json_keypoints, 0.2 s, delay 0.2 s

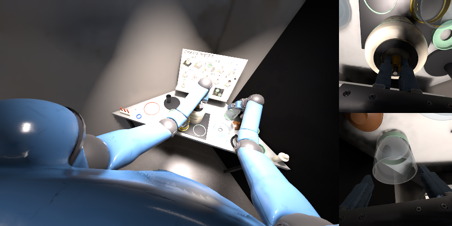R 745 -298 921, 42 7 -91, -17 99 0, 94. L 643 -11 975, 14 0 -99, 0 100 0, 20. Base. Camera 97 23 1625, 53 18 -83, 32 -95 0
{"right": {"points": [695.0, -306.0, 1030.0, 754.6, -353.7, 921.3, 735.2, -241.4, 921.1]}, "left": {"points": [626.1, -11.3, 1093.7, 642.8, 8.5, 974.9, 642.6, -31.1, 974.9]}, "base": [0.0, 0.0, 0.000]}

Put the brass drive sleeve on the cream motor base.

{"right": {"points": [695.0, -306.1, 1005.2, 754.7, -353.9, 896.6, 735.4, -241.6, 896.4]}, "left": {"points": [626.0, -11.1, 1091.8, 642.4, -1.3, 972.9, 642.3, -21.3, 972.9]}, "base": [-0.1, -0.1, 0.000]}
